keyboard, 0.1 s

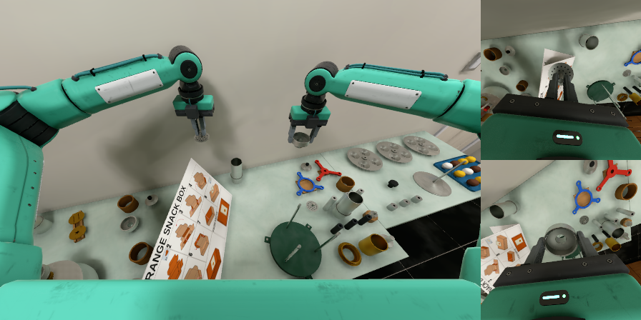R 219 377 452, 0 100 -1, 100 0 -2, 64. L -139 342 452, 0 100 0, 100 0 -2, 11. Base. Head 0 47. Camera 720, 0 73 68, 100 0 0

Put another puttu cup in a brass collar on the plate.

R> x10 L> s1 x11 B -9 27 2.1
